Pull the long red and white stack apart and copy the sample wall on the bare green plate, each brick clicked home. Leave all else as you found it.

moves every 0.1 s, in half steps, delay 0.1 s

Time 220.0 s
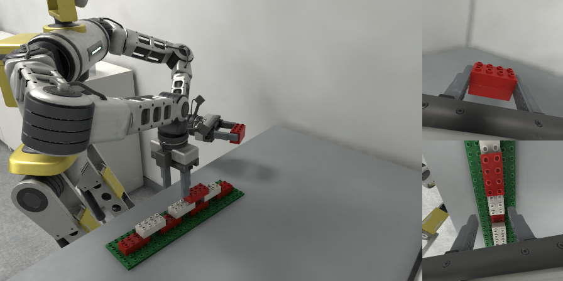C527 R481619419500600500580500440051e448546355 L524610480594500467467500406063e471572560

R557466588500488500500
R557466588500488500500
R557468588500486500500
R557470588502486499500
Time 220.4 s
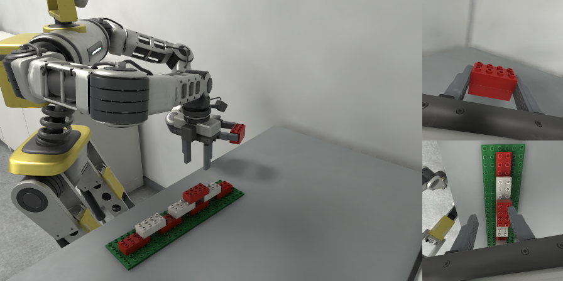C527 R493612438500600499585500448051e466543370 L524610480594500467467500406063e471572560

R557472588502488499500
R557474588502488499500
R558474589500486500500e538488597
R558476589500486500500
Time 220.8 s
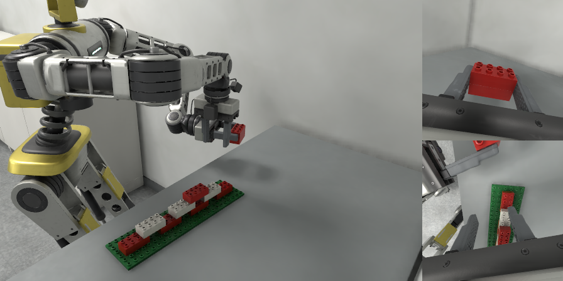C527 R506606457500600500590500456051e477541388 L524610480594500467467500406063e471572560

R558480589502488499500
R555488586502488499500
R548500574500490497500
R537510555
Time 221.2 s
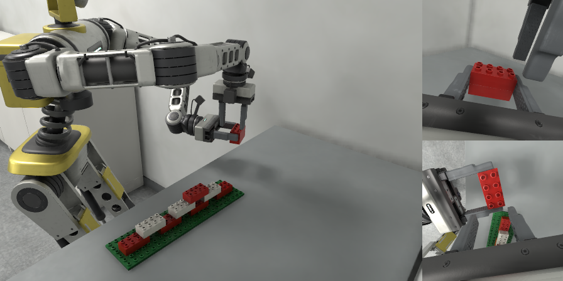C527 R517602476499600500594501465051e482540410 L524610480594500467467500406063e471572560

R521510527
R508506507500500500500
hold
hold
